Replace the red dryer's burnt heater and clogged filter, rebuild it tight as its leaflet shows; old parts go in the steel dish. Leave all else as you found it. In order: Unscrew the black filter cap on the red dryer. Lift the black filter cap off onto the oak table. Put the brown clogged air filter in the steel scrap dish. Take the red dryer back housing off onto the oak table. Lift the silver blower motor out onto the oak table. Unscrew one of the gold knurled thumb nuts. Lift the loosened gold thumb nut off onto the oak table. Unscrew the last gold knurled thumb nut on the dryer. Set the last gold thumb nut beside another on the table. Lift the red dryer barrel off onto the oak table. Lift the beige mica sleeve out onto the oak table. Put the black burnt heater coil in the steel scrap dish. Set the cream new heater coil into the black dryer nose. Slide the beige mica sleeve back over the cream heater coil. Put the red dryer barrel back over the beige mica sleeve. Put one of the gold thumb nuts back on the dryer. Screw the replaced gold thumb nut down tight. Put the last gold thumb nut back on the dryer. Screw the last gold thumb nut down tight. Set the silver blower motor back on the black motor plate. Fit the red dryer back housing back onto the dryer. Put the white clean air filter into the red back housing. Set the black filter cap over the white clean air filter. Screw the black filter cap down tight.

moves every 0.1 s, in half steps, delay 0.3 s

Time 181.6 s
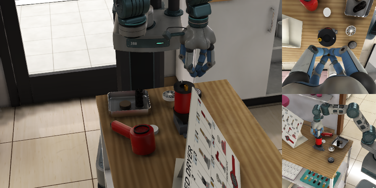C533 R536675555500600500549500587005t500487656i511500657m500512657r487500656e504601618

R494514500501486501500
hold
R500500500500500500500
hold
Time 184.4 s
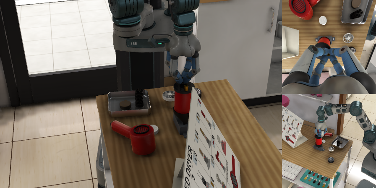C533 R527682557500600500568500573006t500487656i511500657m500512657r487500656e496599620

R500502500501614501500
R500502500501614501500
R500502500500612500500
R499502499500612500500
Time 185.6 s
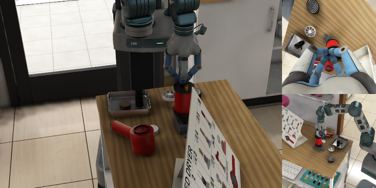C533 R527682557500600500490500400006t500487656i511500657m500512657r487500656e503596622

R499502499500612500500e504500502
R500502500500612500500
R499502499500612500500t500516491i474500482m499472481r527500481
R500502500500612500500
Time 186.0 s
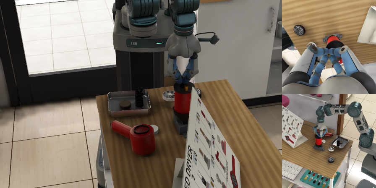C533 R527682557500600500420500440006t500487656i511500657m500512657r487500656e506596622

R500502500500612500500t500512493i480500487m499479486r521500486
R499502501500612500500t500504498i493500496m500492496r507500496
R500502500500606500500t500499500i501500500m500501500r499500500
R500502500500568500500t500497500i503500500m500503500r497500500
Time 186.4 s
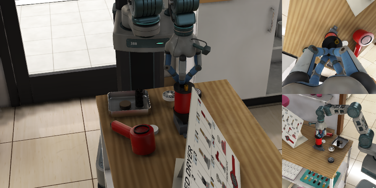C533 R527682557500600500402500518006t500487656i512500657m500512657r487500656e508596623

Rt500495500i505500500m500505500r495500500
Rt500494500i507500500m500507500r494500500
Rt500496501i506500500r496500501
R500498500499492501500
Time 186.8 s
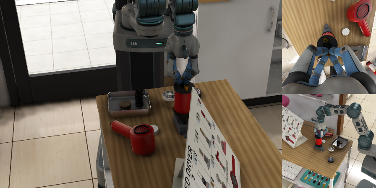C533 R527682557500600500430500571011t500484656i514500657m500515657r484500657e510596623

R500498500500454500500
R500498500500412500500
R500498500500392500500
R500498500500388500500
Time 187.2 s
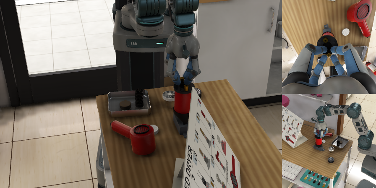C533 R527682557500600500426500567022t500479657i520500657m500521657r479500657e510596624

R501500501500388500500
R500500500500388500500
R500500500501388499500
R500500500501386499500
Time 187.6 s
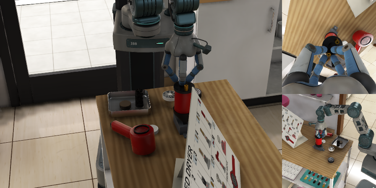C533 R527682557500600500400500495022t500479657i521500657m500521657r479500657e508596623

R500500500500386500500
R500500500500388500500
R500500500500388500500
R499500499500388500500
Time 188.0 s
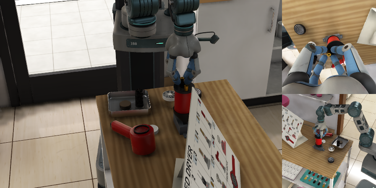C533 R527682557500600500437500422022t500479657i521500657m500521657r479500657e505596622

R499498501500388500500
R500500500500388500500
R500500500500388500500
R500500500500388500500
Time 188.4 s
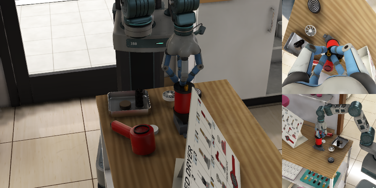C533 R527682557500600500514500401022t500479657i521500657m500521657r479500657e503596622

R500500500500388500500
R500500500501388501500
R500500500500388500500
R500500500500388500500
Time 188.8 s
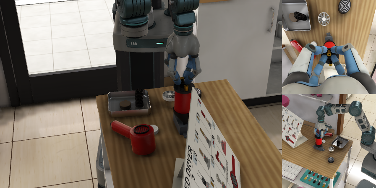C533 R527682557500600500583500444022t500479657i521500657m500521657r479500657e500597621

R499500501500388500500
R500500500500388500500
R500500500500388500500
R500500500500388500500t500505500i496500500m500496500r505500500
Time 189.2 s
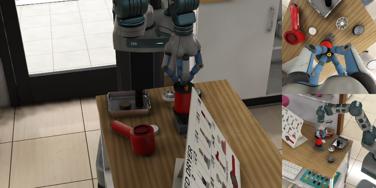C533 R527682557500600500597500523022t500479657i521500657m500521657r479500657e499598620

R500500500500388500500
R500500500500394500500t500505500i496500501m500496500r505500500
R500500500500434500500t500505500i496500501m500496500r505500500
R500498500499476499500t500505500i496500500m500496500r505500500
